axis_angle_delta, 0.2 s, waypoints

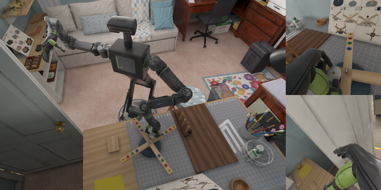R 372 -336 1386, 40 77 -49, 84 -52 -13, 96, tips 15 -12 123, 21 106 124, 4 106 125, -13 107 122, -28 104 102. L 479 369 982, 44 -1 -90, -5 -100 -1, 21, tips 17 -22 107, 17 -71 108, 6 -44 66, -10 -42 58, -21 -40 53. Base. Camera 854 493 1970, -54 -26 -80, -39 92 -3

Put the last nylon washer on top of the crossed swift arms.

right position: 0.0 0.0 0.0; rotation: -0.29 -0.95 0.12 0.1
left position: 2.0 -0.1 -0.3; rotation: 0.44 0.90 0.01 2.9; gripper: 1.7; thumb: 0.0 -0.2 -0.1; index: 0.0 0.4 -0.2; middle: 0.0 0.0 0.0; ring: 0.0 0.0 -0.1; little: 0.0 0.0 0.0
base: 0.0 0.0 0.0
